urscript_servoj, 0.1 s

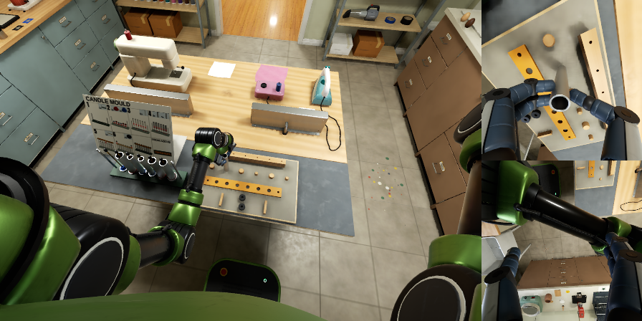R joints 29 79 128 20 115 -14, 234 -343 1587, 0 0 -100, 100 0 0, 126, tips 0 -75 146, 12 74 147, -12 74 147. L joints -3 8 96 17 -68 153, 571 169 971, -1 1 -100, 88 -47 -1, 18, tips 0 18 130, 12 -17 131, -12 -17 131. Torso joints 779. Base. Head 10 59. Camera 101 11 1769, 51 9 -86, 18 -98 0
servoj([0.5010, 1.3872, 2.2331, 0.3487, 2.0033, -0.2445]) # right
rq_move(0) # right
set_thumb([0.000, -0.075, 0.146]) # right
set_index([0.012, 0.074, 0.147]) # right
set_middle([-0.012, 0.074, 0.147]) # right
servoj([-0.0453, 0.1333, 1.6701, 0.2953, -1.1814, 2.6739]) # left
rq_move(219) # left
set_thumb([0.000, 0.018, 0.130]) # left
set_index([0.012, -0.017, 0.131]) # left
set_middle([-0.012, -0.017, 0.131]) # left
set_torso([0.779])
set_base([0.000, 0.000, 0.0000])
set_head([0.1824, 1.0258])

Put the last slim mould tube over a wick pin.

servoj([-0.0452, 0.1336, 1.6758, 0.2944, -1.1873, 2.6758]) # left
rq_move(251) # left
set_thumb([0.000, 0.009, 0.125]) # left
set_index([0.012, -0.010, 0.128]) # left
set_middle([-0.012, -0.011, 0.128]) # left
set_head([0.1814, 1.0256])
